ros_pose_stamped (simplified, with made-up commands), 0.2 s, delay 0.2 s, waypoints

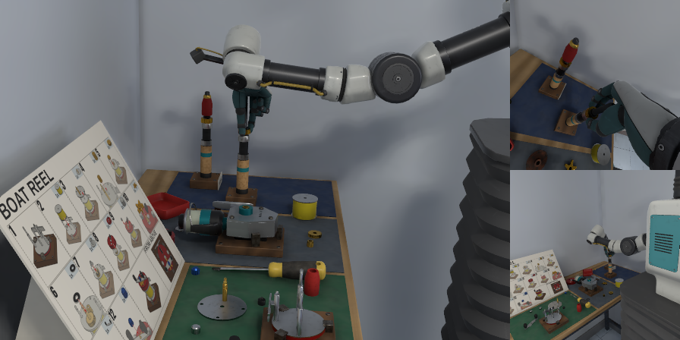R 621 -237 980, 0 0 -100, -6 -100 0, 20, tips 15 29 124, 24 64 125, 6 64 125, -10 43 56, -22 42 51. Base. Camera 368 1145 1334, 15 -94 -31, -98 -17 4
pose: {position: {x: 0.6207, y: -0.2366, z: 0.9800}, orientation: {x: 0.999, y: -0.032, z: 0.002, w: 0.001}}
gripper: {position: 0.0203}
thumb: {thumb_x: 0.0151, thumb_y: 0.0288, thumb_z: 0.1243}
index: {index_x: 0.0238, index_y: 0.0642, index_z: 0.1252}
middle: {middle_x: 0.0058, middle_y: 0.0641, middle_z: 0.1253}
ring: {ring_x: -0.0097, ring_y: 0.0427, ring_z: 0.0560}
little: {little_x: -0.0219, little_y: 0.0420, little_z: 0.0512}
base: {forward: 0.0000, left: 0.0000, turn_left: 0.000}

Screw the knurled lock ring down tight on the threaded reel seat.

pose: {position: {x: 0.6202, y: -0.2371, z: 0.9811}, orientation: {x: 0.993, y: 0.114, z: 0.001, w: 0.001}}
gripper: {position: 0.0291}
thumb: {thumb_x: 0.0149, thumb_y: 0.0249, thumb_z: 0.1244}
index: {index_x: 0.0240, index_y: 0.0685, index_z: 0.1251}
middle: {middle_x: 0.0058, middle_y: 0.0679, middle_z: 0.1253}
ring: {ring_x: -0.0097, ring_y: 0.0417, ring_z: 0.0560}
little: {little_x: -0.0211, little_y: 0.0407, little_z: 0.0525}
base: {forward: -0.0003, left: 0.0001, turn_left: -0.001}
